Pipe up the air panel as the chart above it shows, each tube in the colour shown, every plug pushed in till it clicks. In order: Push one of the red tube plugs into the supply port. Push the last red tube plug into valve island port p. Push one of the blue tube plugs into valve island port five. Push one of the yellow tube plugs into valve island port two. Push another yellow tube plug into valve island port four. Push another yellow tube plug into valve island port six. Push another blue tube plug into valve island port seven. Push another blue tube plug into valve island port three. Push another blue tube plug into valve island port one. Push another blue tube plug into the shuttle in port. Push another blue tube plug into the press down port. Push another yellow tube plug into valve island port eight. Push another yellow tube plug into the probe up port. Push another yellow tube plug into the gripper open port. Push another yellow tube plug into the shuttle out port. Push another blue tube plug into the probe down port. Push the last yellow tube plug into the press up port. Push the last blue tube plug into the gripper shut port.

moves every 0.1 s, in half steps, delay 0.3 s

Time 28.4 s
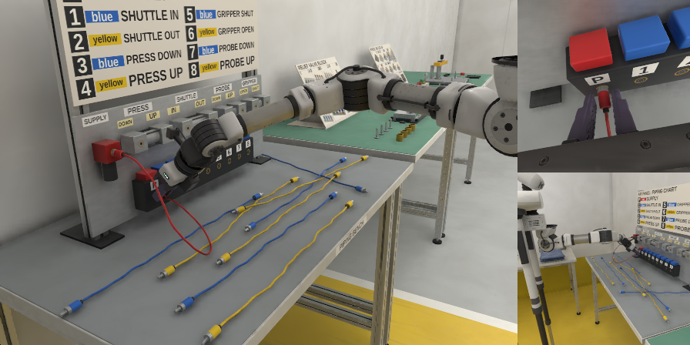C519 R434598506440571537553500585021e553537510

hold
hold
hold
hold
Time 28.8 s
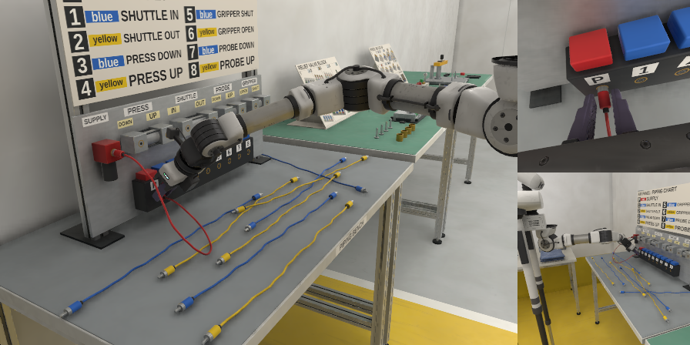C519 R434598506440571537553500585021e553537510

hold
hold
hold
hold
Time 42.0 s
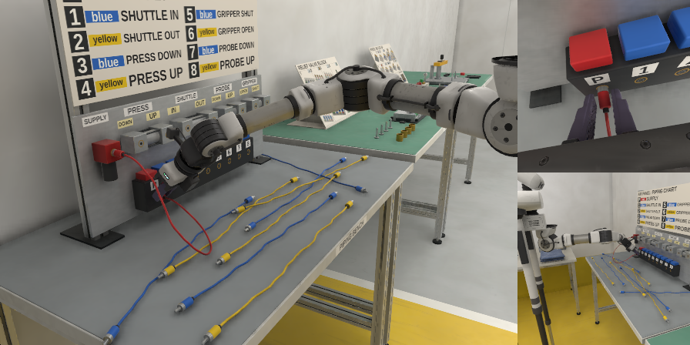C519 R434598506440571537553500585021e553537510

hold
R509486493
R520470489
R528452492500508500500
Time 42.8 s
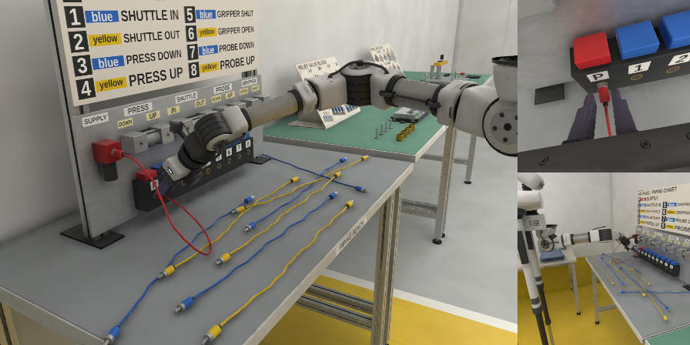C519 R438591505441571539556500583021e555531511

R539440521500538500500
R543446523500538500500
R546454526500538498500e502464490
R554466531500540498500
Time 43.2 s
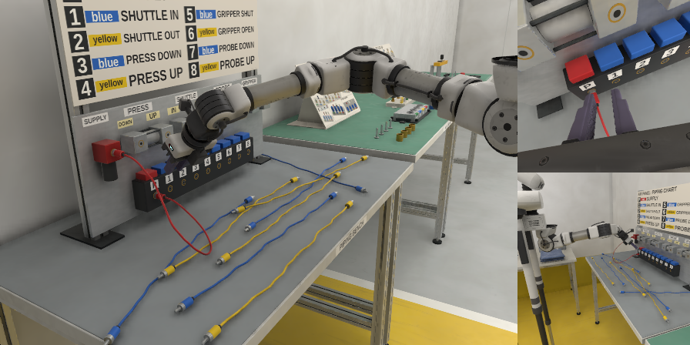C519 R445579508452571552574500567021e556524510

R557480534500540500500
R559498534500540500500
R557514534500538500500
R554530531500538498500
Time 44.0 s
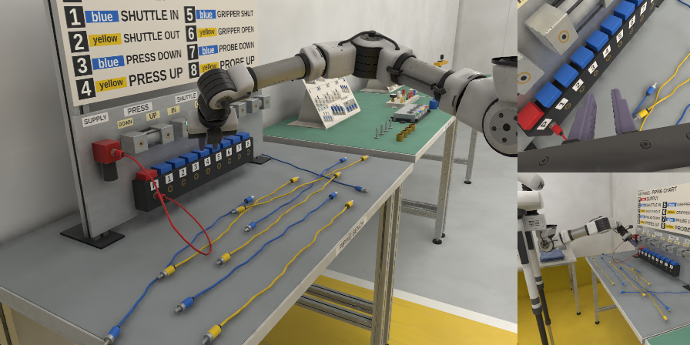C519 R466573520486571569598500520021e558520510

R534560518500538500500
R532562515500538500500
R528562513500538500500e478532488
R524560512500538498500e473518479
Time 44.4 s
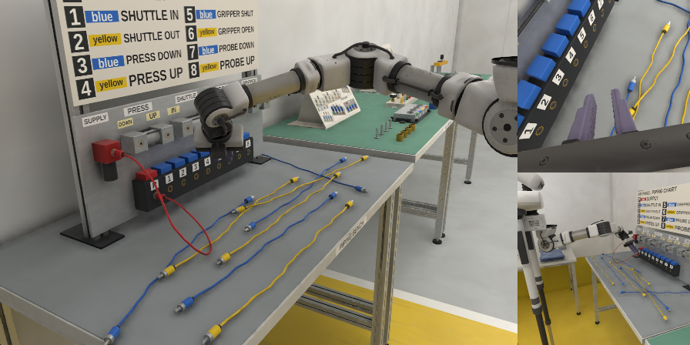C519 R474584524505571570600500493021e555527510

R521556509500538498500e470516475
R517550507500538500500e468516473
R514544504500536500500
R508538503500526500500
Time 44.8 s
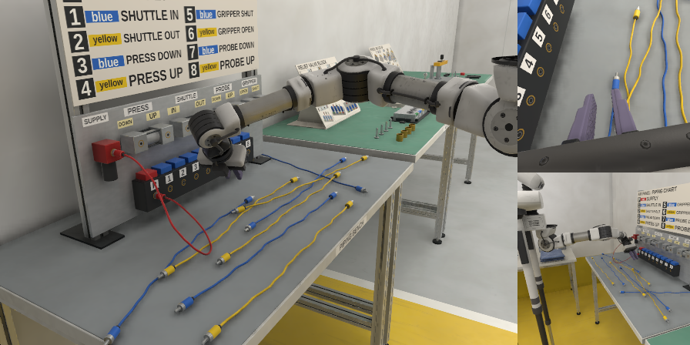C519 R480597527524571567594500466021e549532506

R506532501500516500500
R504518503
hold
hold
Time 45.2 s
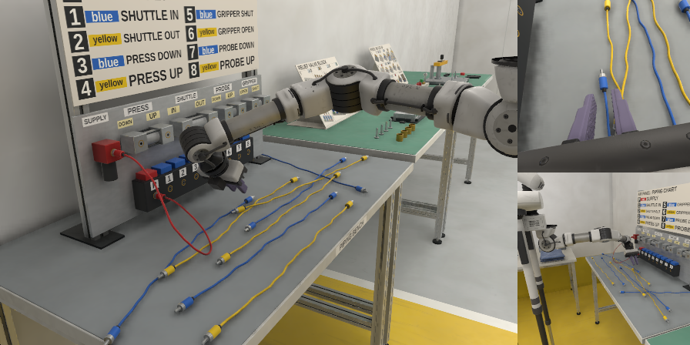C519 R482606528538571560584500446021e545538502

R498500500500500500500
hold
hold
R509508518
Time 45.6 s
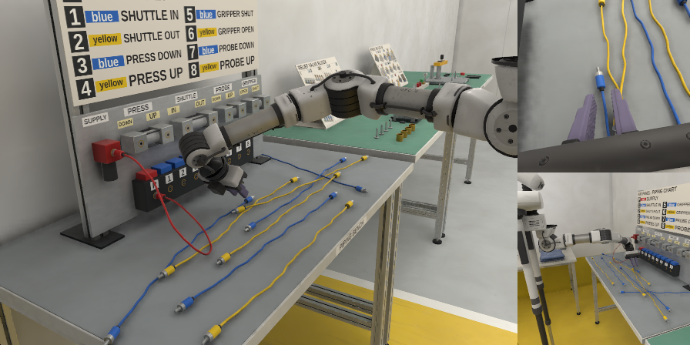C519 R482607528539570559583500445021e545538502

R519516533
R523526544
R518528539
R512530524
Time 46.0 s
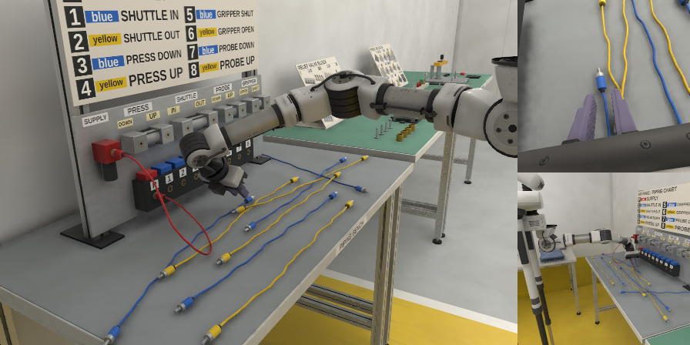C519 R485609532539570559583500445021e546539504

R505526509
R500516500
hold
R500500500
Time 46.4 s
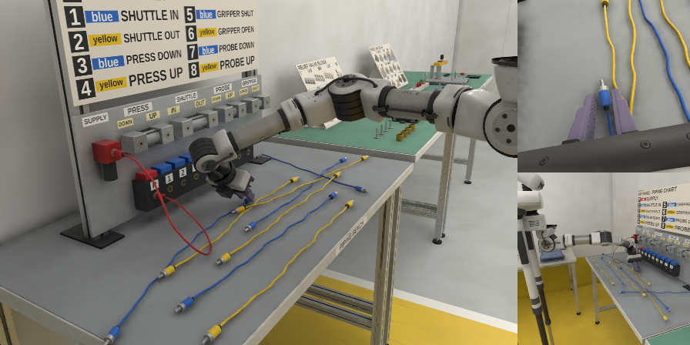C519 R487614537539570559583500445021e548542506

R500500500500500500478
hold
R500500500
hold
hold
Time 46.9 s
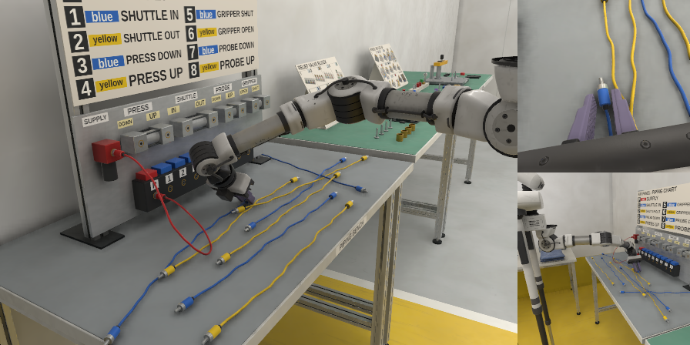C519 R486615537539570559583500445020e548542505

hold
hold
hold
R500484500
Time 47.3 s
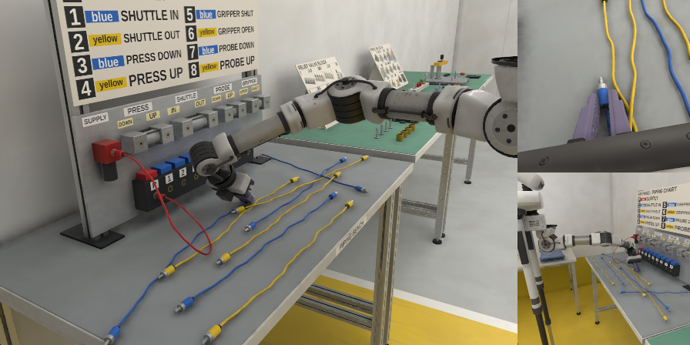C519 R487615537539570559583500445013e548542505

R500468502500498500500
R497464506500490500500
R496472510500480500500
R494478515500470500500
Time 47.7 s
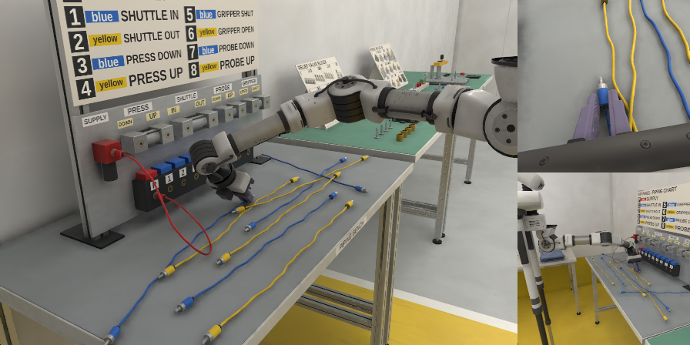C519 R486611537538570560584500446013e548540506

R493482521500464500500
R490484525500462500500
R490486525500462500500
R490486525500462500500
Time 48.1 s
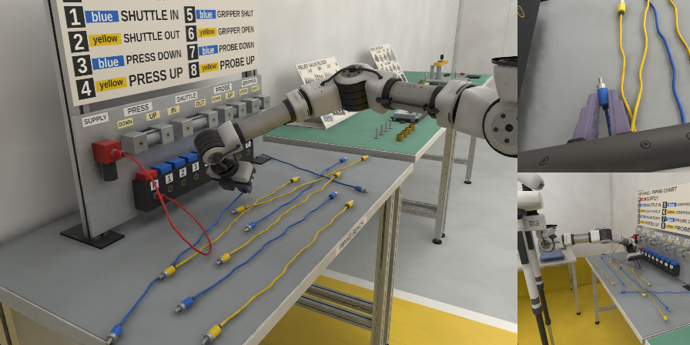C519 R485607540527570566592500462013e553534510

R492486523500462500500
R492486523500462502500
R492488523500462502500
R490488523500462500500
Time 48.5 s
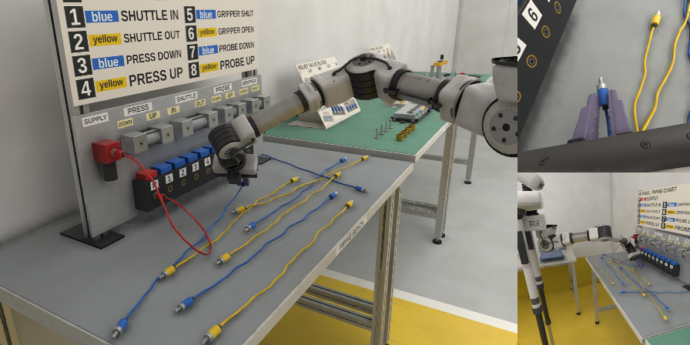C519 R483604545509570571599500488013e561529514

R491490521500460500500
R491490519500460500500
R493490517500462500500
R491490517500462500500
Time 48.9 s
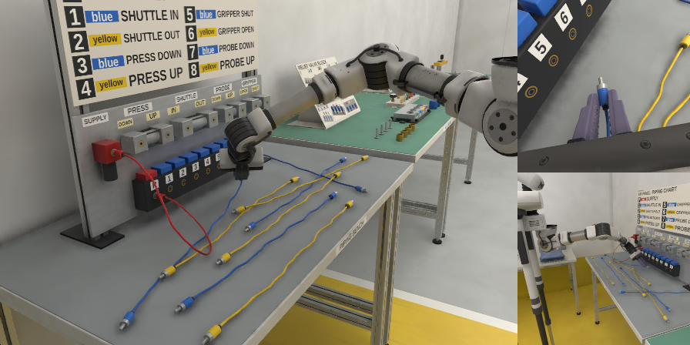C519 R481602549487570570598500519013e569524519

R492492515500462500500
R492490515500462500500
R492492515500462500500
R492492513500460502500
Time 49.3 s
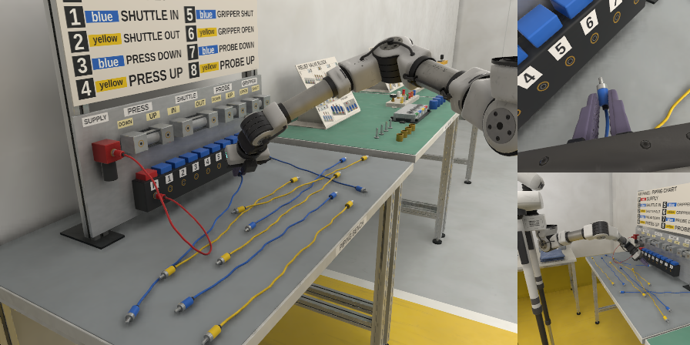C519 R480600552471570565591499541013e578521522

R490494511500460502500e537488508
R490496511500462500500e529492507
R488498510500462500500e523496506
R487500508498464500500
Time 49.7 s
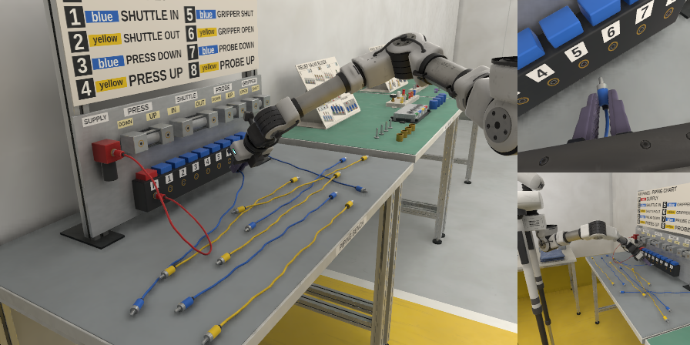C519 R478599555454570555577500564013e587520525

R487500506498468500500
R487498508500478500500
R489500508500488500500
R491500505
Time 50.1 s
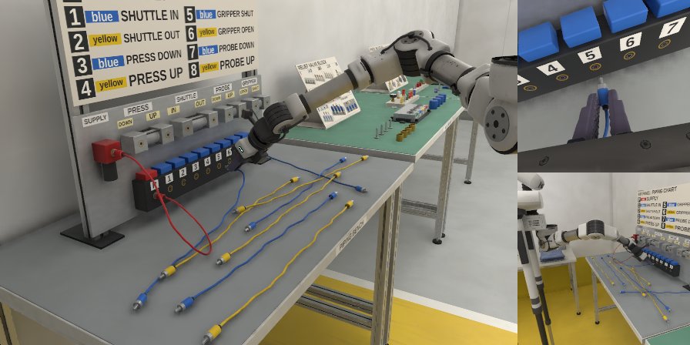C519 R475598556443571541558500581013e590519525

hold
hold
hold
R497500504
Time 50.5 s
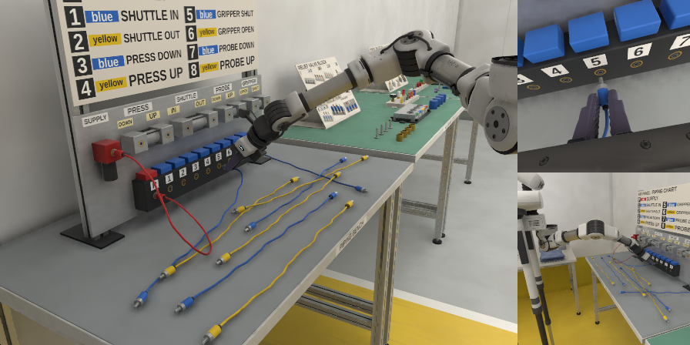C519 R474598558441571538554500584013e590519525

R493500507
R489500508
R486500510
R484500510
R484500512
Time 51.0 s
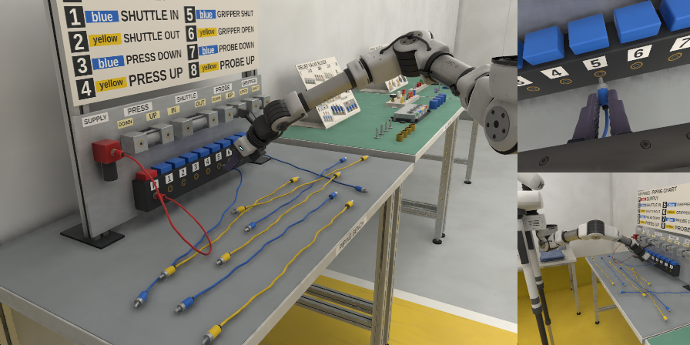C519 R472598559441571538554500584013e589520525

R482500511
R482500513
R484500512
hold
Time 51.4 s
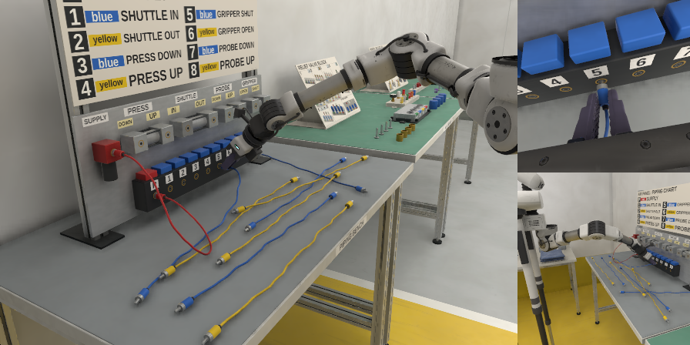C519 R470598560441571538554500584013e586521525

R495500503
R502500498e506492499
hold
R502498498
